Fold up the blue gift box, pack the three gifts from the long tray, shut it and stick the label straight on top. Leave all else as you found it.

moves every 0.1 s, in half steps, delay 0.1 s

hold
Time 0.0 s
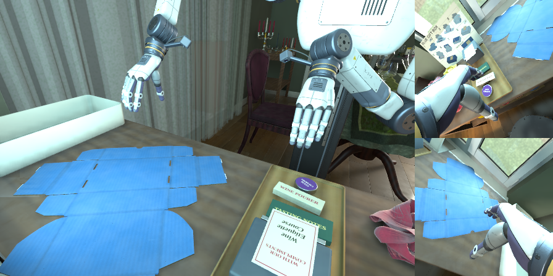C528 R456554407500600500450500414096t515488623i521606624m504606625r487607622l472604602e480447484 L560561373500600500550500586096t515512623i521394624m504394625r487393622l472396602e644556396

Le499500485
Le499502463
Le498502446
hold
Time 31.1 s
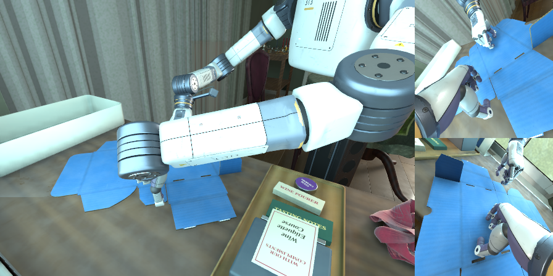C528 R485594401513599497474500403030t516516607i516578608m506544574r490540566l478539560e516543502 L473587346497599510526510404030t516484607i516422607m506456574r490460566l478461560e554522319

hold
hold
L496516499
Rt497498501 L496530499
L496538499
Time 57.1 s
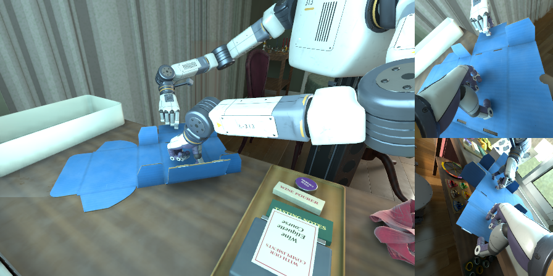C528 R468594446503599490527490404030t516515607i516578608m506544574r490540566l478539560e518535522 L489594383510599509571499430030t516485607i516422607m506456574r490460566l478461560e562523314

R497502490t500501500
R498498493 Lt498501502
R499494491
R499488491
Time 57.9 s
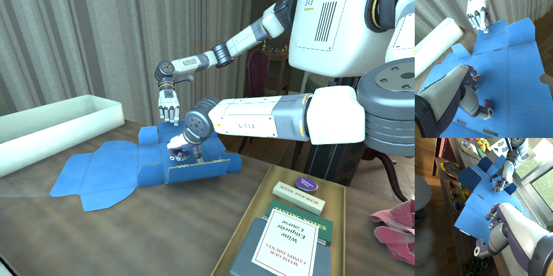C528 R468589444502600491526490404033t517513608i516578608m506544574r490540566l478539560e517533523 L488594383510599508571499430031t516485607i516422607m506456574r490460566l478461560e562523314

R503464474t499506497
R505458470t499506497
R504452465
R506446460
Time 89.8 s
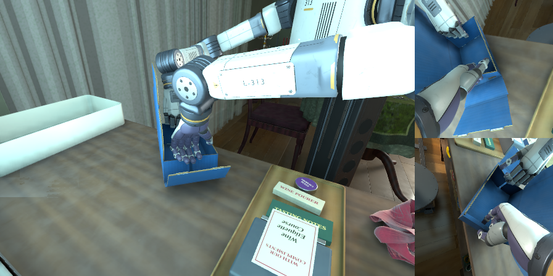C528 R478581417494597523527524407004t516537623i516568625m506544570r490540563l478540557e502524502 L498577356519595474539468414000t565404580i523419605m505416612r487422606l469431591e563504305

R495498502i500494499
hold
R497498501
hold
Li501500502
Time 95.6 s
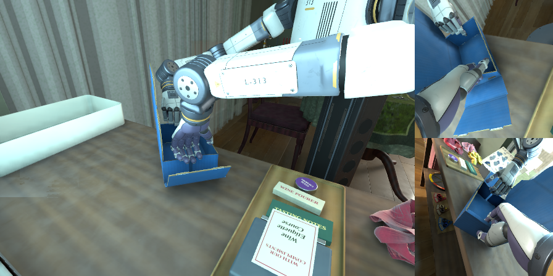C528 R477582416504598479528479406001t517534623i517554624m506547562r490543556l478542551e512534512 L498577356519595473540468414000t565404580i523419605m505416612r486422606l469431591e563504305

R497548508t500512497
Lr500499501
Li502500501
Lr501499500
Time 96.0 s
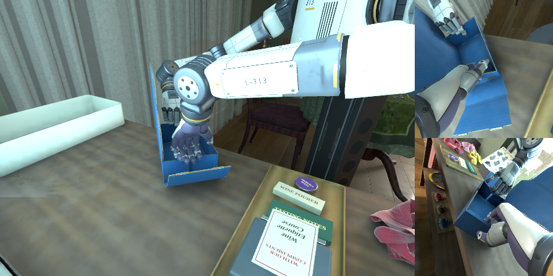C528 R477582416504598479528479406001t517534623i517554623m506547562r490543556l478542551e512534512 L498577356519595474540468414000t565404580i523419605m505416612r486421606l469431591e563504305

hold
hold
Li501500501
hold
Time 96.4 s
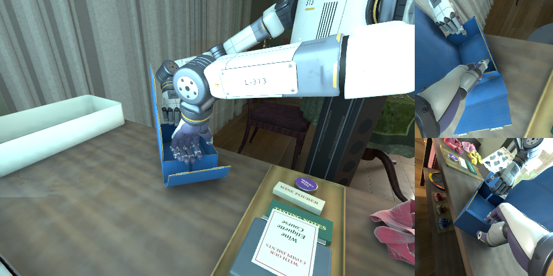C528 R477582416504598479528479406001t517534624i517554623m506547562r490543556l478542551e512534512 L498577356519595474540468414000t565404580i523419605m505416612r487421606l469431591e563504305

hold
Li501500501
Lr499500500
hold
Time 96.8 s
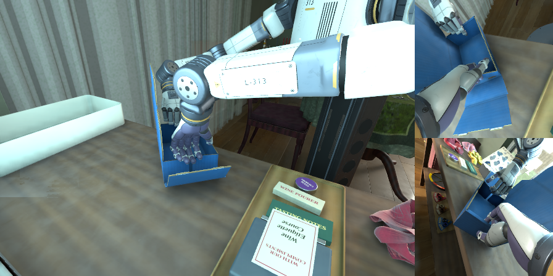C528 R477582416504598479528479406001t517534624i517554623m506547562r490543556l478542551e512534512 L498577356519595473540468414000t565404580i523420605m505416612r487421606l469431591e563504305

hold
R497532508507502494500t500510497i501494498m500499500 L501496496r499500501
R497516508510502495500t500504499i500498499 L503472492498502495500
R498502506513500498500t500499500i500501500m500500501e487482500 L502456484506504500500i501500501
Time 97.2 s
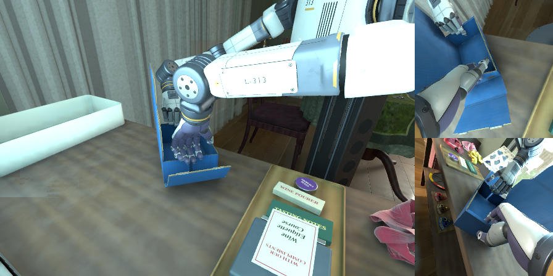C528 R477582416505598482527482406001t516534623i517554624m506547562r490543556l478542551e511533512 L499575355520594473539467414000t565404580i524420606m505416612r486421606l469431591e563503305

R499490502515500501500t501497500i500502500m500500501 L502450471519504507500r501500499
R501480496516500502500t501494500i500504500 L506462460527506512500i499500499
R503470492518500504500t500489501i499512501m500500502r500498504l500499503 L506472453533506514500
R502462494518500504500i499513501m500498504 L507484451535506515500
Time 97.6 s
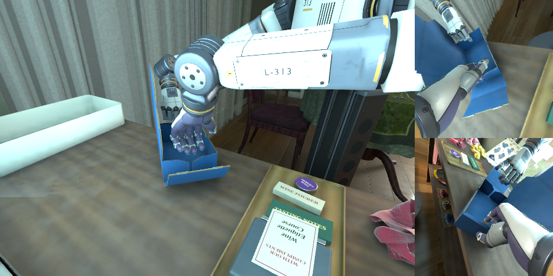C528 R477580416503600491528491404007t517530624i516558624m506547563r490543556l478542551e509530512 L499567350514598485538481409000t565404580i524420605m505416612r487421605l469431591e570502300

R499452496516504504500t498496500m500497508r500498507l501498506 L505484451535506515500
R502440488510514497500t499496500i500507501m500498505l500499503 L506486453533506514500
R509436476505526493500t499497500i499506501m500499507r500500504 L505486457531504515500
R516460457502536490500r500500502l500500502 L504494472520502509500
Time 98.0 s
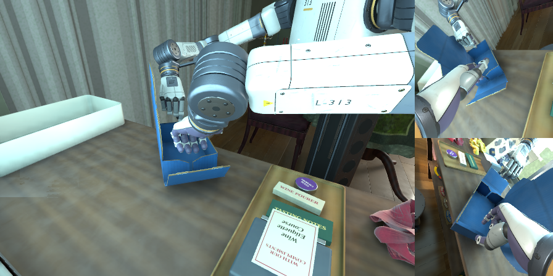C528 R477569415503600500522499402020t515522624i516571625m506544570r490541563l478540556e505524510 L500563341503600509535507407000t565404580i523420605m505416612r487421605l469431591e581505296

R521496442502540490500r500500502
R521538444500540489500t500499500r500500502 L500502500
R516566457500540489500l500500502e509530480
R511584474500536489500
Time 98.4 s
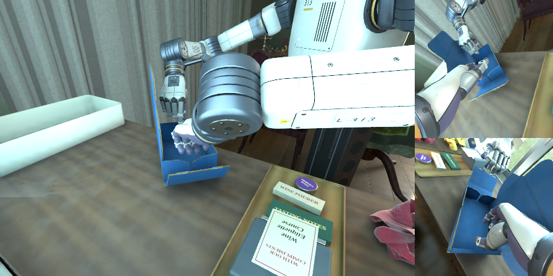C528 R481570404510600499495500400024t515520624i515574626m507544574r490541565l478540558e504525506 L501563339500599515534514407000t565404580i523420605m505416612r487421605l469431591e585506295

R506584483498532493500
R505578491499520496500l501499501
R501564496
R500554500500502500500
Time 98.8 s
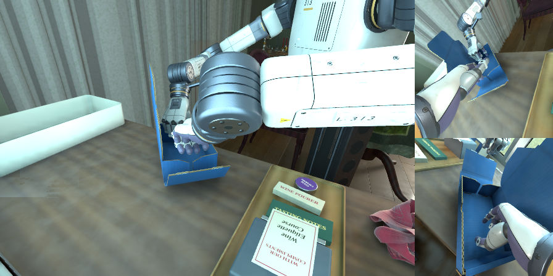C528 R483586401514599497476501403024t515519624i515574626m507544574r490541566l479539560e507532504 L501563339500599515534514407000t565404580i523420605m505416612r487421605l469431591e584506295

R500548500
R501536503
Ri500501500
hold
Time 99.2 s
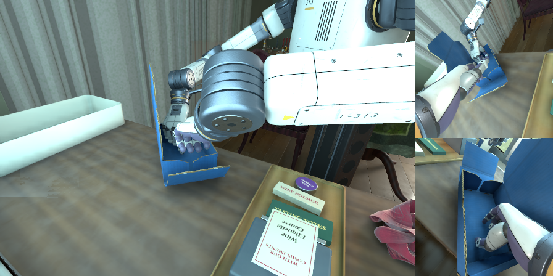C528 R483589400513599496476500403026t515517624i515573625m507544574r490541566l479539560e509535502 L501562339500599515534514407000t565404580i523420605m505416612r487421605l469431591e584506295

Rt499503500i500502500
hold
Rt499504501
Rt499504500i500498500
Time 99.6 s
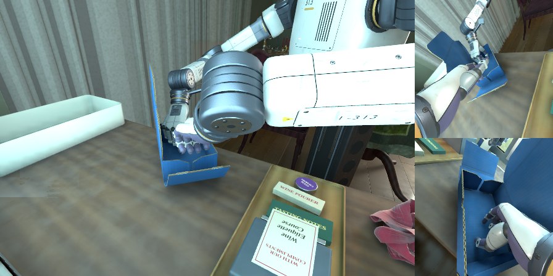C528 R483589400513599497475500403026t516517624i515573625m507544574r490541566l479539560e508535502 L501562339500599515534514407000t565404580i523420605m505416612r487421605l469431591e584506295

Rt500509499i501492499m500500498r500500498l500500498 L492502497
Rt500514498i501486498m500500497r500500497
Ri501487498m500500497l501500497
Ri501492498m500500497r500500497l501501497 L494504500
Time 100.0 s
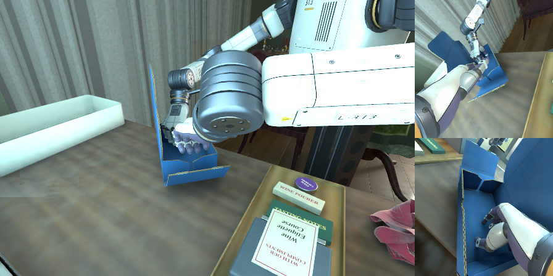C528 R483589401513599498475501403019t516519623i516562624m507544571r490541563l479539558e508534502 L501562339500599515534514407000t565404580i523420605m505416612r487421605l469431591e584506295

Rt499500501i499512502m500500502r500500502l500500502
Rr500500502
Rt498499502l500500503 Lt502503501i500499502
Ri499510501m500500502r500500502 Lt511520513i498494511m500509497r500505499l500501500
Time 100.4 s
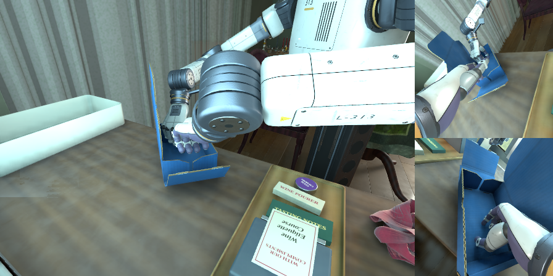C528 R483589401513599498475501403022t516518624i516567624m507544573r490541564l479539559e508534502 L501562339500599515534514407000t565404580i523420605m505416612r487421605l469431591e584506296

Rt498501501i499510501 Lt507551532i495485518m500527486r500517494l501507497
Ri499508501 Lt481579542i494482516m501536472r502533476l505522487
Ri499506501 Lt443586531i494486508m501528471r503532465l508526477
Rt498502500 Lt449561514r503520470l512521475
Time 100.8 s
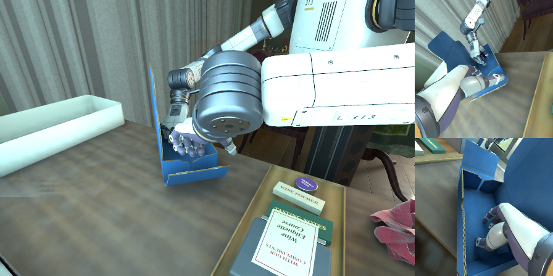C528 R483589400513599498475501403026t516518625i515574625m507544574r490540566l479539560e508534502 L501562339500599515534514407025t565464618i518401624m505448592r488447591l467448583e584506295

Lt464533499i498495499l508508483
Rt497503500 Lt488513497m500502494r500502494
Lt493506498l501500495
hold
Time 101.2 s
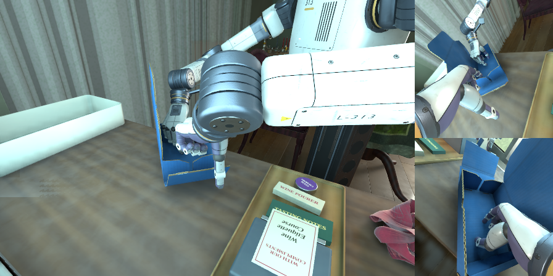C528 R483589401513599497475500403026t515518624i515574625m507544574r490540566l479539560e508534502 L501562339500599515534514407071t518511623i515395624m506455576r490460567l479461562e584506295

Lr500500499
Rt497504500 Lt499500500
hold
hold
hold
Rt497505500
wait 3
Rt497505500i500506500
hold
Ri500506501
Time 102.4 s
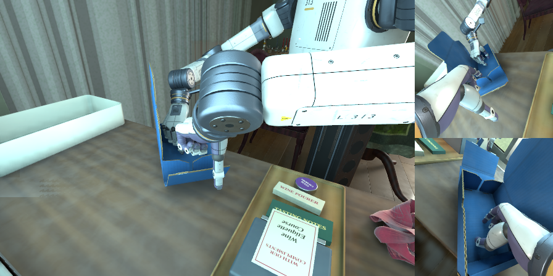C528 R483589401513599497475500403025t515518624i515574625m507544574r490540566l479539560e508535502 L501562339500599515534514407072t515512623i515394623m506456574r490460566l479461559e584506295

Rt497505500i500504501
Ri500503501
Rt497506500
hold
Ri500503500
Ri500502500
hold
Rt497506499
Ri500501500
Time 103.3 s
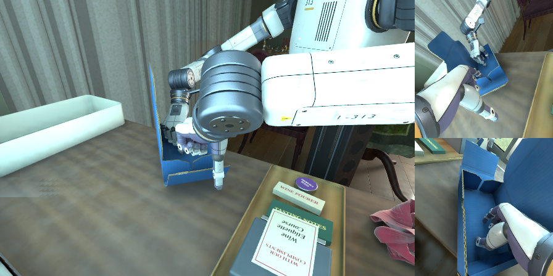C528 R483589401513599497475501403026t515518625i515576625m507544574r490540566l479539560e508534502 L501562339500599515534514407072t515512623i515394623m506456574r490460566l479461559e584506295

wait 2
Rt497507499
Ri500500501
Rt496508499
Ri499499500 Lt500499501i500504502
Ri500499500 L496504494502502501500t500497501i500507503
L496502488506502502500t500493502i500512503m500500498r500500498l500500499
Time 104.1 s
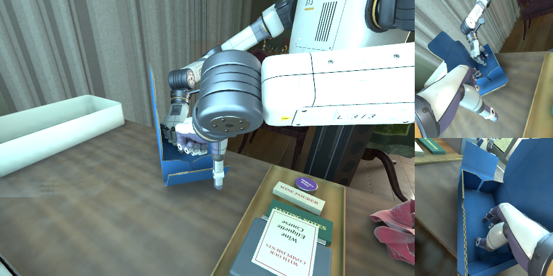C528 R483589401513599496475500403026t515518624i515576626m507544574r490540566l479539560e509535502 L501562339500599515534514407072t515512623i515395624m506456574r490460566l479461559e584506295

Rt497509499 L497502484508502503500t500493501i500506501m500501500r500499500l500500501
Ri500498500 L497502486508500503500t500493500i500502499r500500501l500500501
L497504486508500503500i500500498m500500501r500500501l500500501e505498498
L495504485508502503500t500495500i500501498
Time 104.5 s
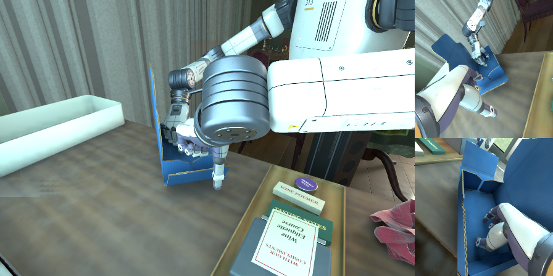C528 R483589401513599497475500403026t515518624i515576625m507544574r490540566l479539560e509535502 L501562337497598519533518407057t515504625i515408627m506457574r490460566l479461560e585507295

L495502483508502503500t500494500i500503498
Rt497510500i501497500 L497502484508502503500t500493500i500501499
L497502484508500503500t500490500i500504500
L497504486508502503500t500494500i500506500
